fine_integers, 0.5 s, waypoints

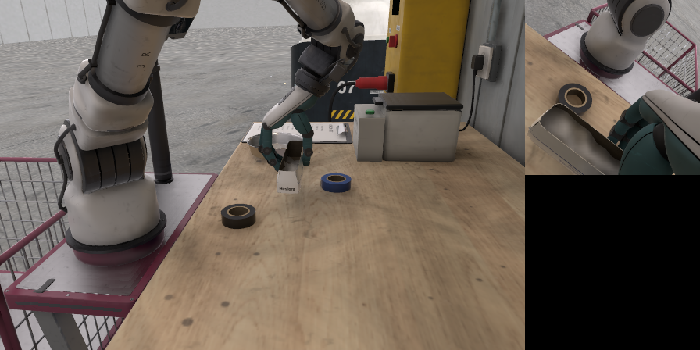R 579 10 85, 14 1 -99, -99 -6 -14, 36, tips 15 18 124, 21 70 126, 4 69 125, -13 66 122. Camera 638 -708 341, -14 92 -37, 99 14 -4
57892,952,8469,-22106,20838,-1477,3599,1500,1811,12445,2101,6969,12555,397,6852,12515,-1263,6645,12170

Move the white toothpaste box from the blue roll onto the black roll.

50047,-6257,7118,-22142,20862,-1450,2134,1378,2924,12251,2093,6399,12445,408,6489,12415,-1236,6498,12089
